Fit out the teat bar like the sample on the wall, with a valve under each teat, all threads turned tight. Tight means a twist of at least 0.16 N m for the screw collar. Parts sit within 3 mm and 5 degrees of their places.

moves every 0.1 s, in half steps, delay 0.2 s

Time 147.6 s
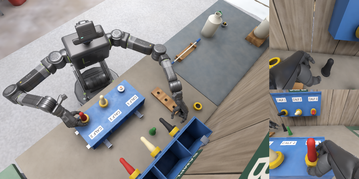C564 R433760327553580528546500411036t515512625i515582626m506544574r490541565l478539559e326751362 L579775333471575441410500545031t515485625i515422625m507456574r490460566l479461560e551750449

R499498502500502500500i503474495m500500497l501501497
R497498503500514500500t502527495i503473494m500500497r500500497
R498498506500528500500m500500497l501500498
R496498507500536500500m500500497r500500497l500500498
R498498506500538500500m500500497r500500497l500500498
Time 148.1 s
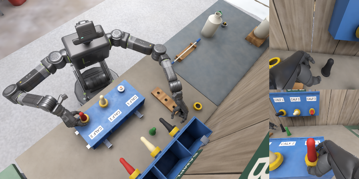C564 R433760327555580525541500409033t515513624i516580625m507544569r490541562l479540556e326751363 L579776333471575441410500545031t515485625i515422625m507456574r490460566l479461560e551750449

R498498506500538500500
R499498507497538500500t503526495m500500497r500501497l500501498
R499498507497538500500
R500498506500538500500
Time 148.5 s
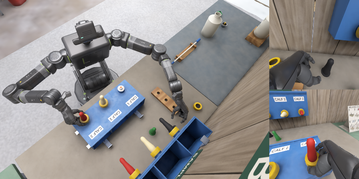C564 R433760327559580511516501401033t515514624i516580625m507544566r490541559l479540554e326750362 L580776333471575441410500545031t515485625i515422625m507456574r490460566l479461560e551750449

R500498506500538500500m500501498r499501499l500501498e528488480
R500496506500538500500
R500498506500538500500
R499498504500538500500t507525495i501472494r500501499
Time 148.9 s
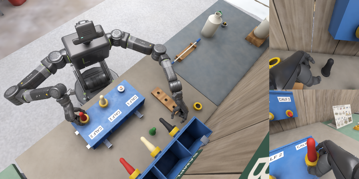C564 R433760328560580495491500400033t513514624i517580625m507545563r490542557l478541551e330749359 L579775333471575441410500545031t515485625i515422625m507456574r490460566l479461560e551750449

R499500504499540502500
R499500504497538500500t512525496
R500500503497528500500
Rt516525496
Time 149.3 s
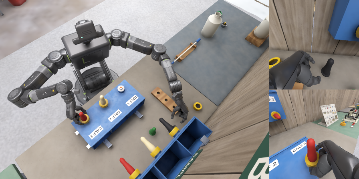C564 R433760328557580481467501406032t508515623i518580626m507545563r490543556l478542551e338747355 L579776333471575441410500545031t515485625i515422625m507456574r490460566l479461560e551750449

hold
Rt518525495i499472493
hold
Rt510513499i499486498 L494500492
R496498502t499500500i501500500 L484504473
